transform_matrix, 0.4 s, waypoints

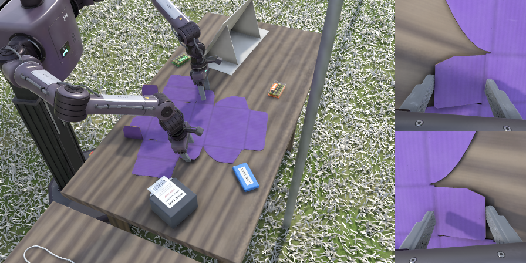R 618 -180 24, 20 20 -96, 3 -98 -20, 71. L 623 153 25, 20 -20 -96, -5 -98 20, 71. Base. Camera 891 -1108 1156, -17 66 -73, 98 19 -6
right matrix: 0.979 0.029 0.201 0.618 -0.012 -0.979 0.202 -0.180 0.203 -0.200 -0.958 0.024; gripper: 0.071
left matrix: 0.978 -0.049 0.201 0.623 -0.007 -0.979 -0.203 0.153 0.206 0.198 -0.958 0.025; gripper: 0.071
base: 0.000 0.000 0.000

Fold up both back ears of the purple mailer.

right matrix: 0.979 0.086 0.185 0.616 -0.013 -0.877 0.480 -0.157 0.204 -0.472 -0.857 0.068; gripper: 0.070
left matrix: 0.979 -0.111 0.173 0.620 -0.013 -0.875 -0.483 0.130 0.205 0.471 -0.858 0.069; gripper: 0.070
